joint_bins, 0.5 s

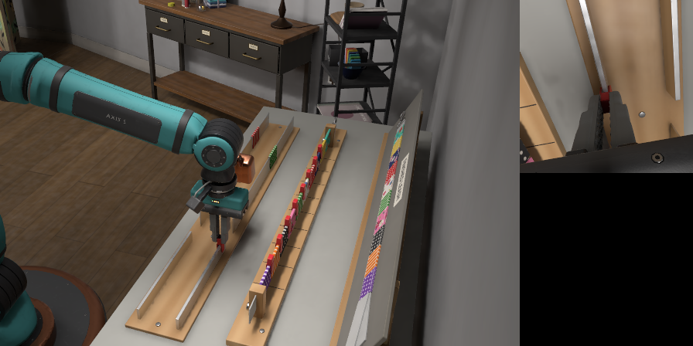R joints -27 1 104 0 74 -82, 597 271 54, 0 0 -100, -95 -33 0, 9. Camera 1203 -444 799, -49 69 -53, 81 59 2

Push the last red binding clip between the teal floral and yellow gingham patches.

110 135 94 128 155 146 14
